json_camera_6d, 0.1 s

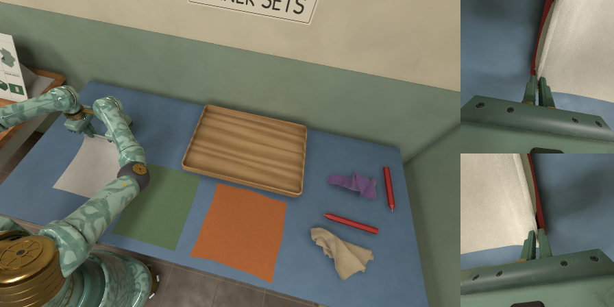R -434 -43 977, -5 54 84, 25 -81 53, 8. L -592 -85 989, -4 53 85, -25 82 -52, 7. Base. Camera 874, 5 -53 -85
{"right": {"position": [-0.434, -0.043, 0.977], "rotation": [-0.966, -0.239, 0.096, 0.253, -0.806, 0.535], "gripper": 0.008}, "left": {"position": [-0.592, -0.085, 0.989], "rotation": [0.968, 0.231, -0.097, -0.248, 0.817, -0.521], "gripper": 0.007}, "base": [0.000, 0.000, 0.000]}

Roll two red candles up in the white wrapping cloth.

{"right": {"position": [-0.432, -0.045, 0.985], "rotation": [-0.966, -0.239, 0.097, 0.254, -0.810, 0.529], "gripper": 0.007}, "left": {"position": [-0.591, -0.086, 0.998], "rotation": [0.968, 0.232, -0.096, -0.248, 0.820, -0.516], "gripper": 0.006}, "base": [0.000, 0.000, 0.000]}
